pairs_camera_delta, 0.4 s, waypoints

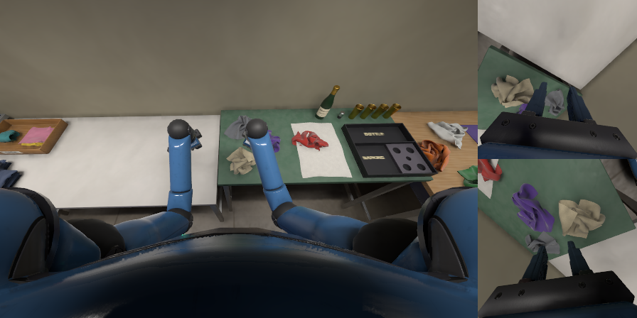R 60 -84 776, 0 8 100, -49 87 -8, 41. L -208 -82 780, 0 9 100, -51 -86 7, 41. Base. Head 0 60. Camera 915, 0 -50 -87

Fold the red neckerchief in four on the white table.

R: position x=-1 y=+0 z=+0 rotation rx=+0.0 ry=+0.1 rz=+0.0 | L: position x=-1 y=+0 z=+0 rotation rx=+0.0 ry=+0.1 rz=+0.0 | base forward=+0 left=-76 turn_left=-0.1 | head pan=-0.1 tilt=+0.0
